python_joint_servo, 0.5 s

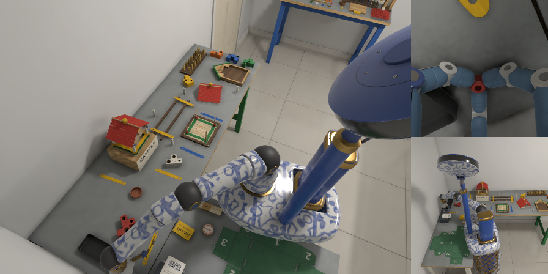R joints -40 78 7 41 -7 61 -55, 525 437 2, -1 1 -100, -19 98 1, 11, tips 0 -14 133, 10 6 133, -12 7 133. Torso joints 583. Base. Camera 212 563 1183, 9 -59 -80, -98 -19 3
arm.servo_j([-0.706, 1.364, 0.122, 0.716, -0.122, 1.064, -0.968])
arm.gripper.move(0.011)
arm.move_thumb(0.000, -0.014, 0.133)
arm.move_index(0.010, 0.006, 0.133)
arm.move_middle(-0.012, 0.007, 0.133)
torso.move(0.583)
base.move(0.000, 0.000, 0.000)

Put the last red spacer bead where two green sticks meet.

arm.servo_j([-0.698, 1.300, 0.121, 0.791, -0.119, 1.052, -0.956])
arm.gripper.move(0.000)
arm.move_thumb(0.000, -0.012, 0.131)
arm.move_index(0.006, 0.004, 0.129)
arm.move_middle(-0.008, 0.005, 0.130)
